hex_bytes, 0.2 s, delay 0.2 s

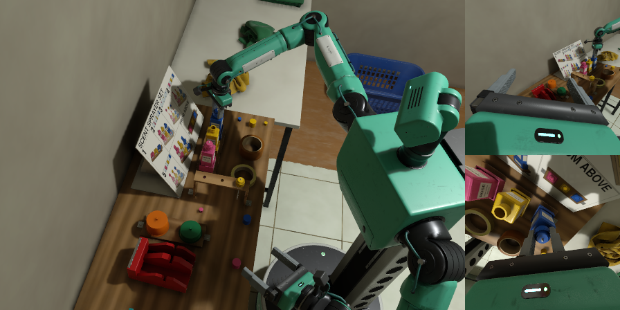R 60 1278 1190, -1 100 0, -54 0 84, 30. L 164 981 434, -72 13 69, 68 38 63, 110. Camera 1426, 7 79 61, 100 -9 0

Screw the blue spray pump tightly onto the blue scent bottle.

8017FF8008087F6BCDFFF8008007FF800800800000
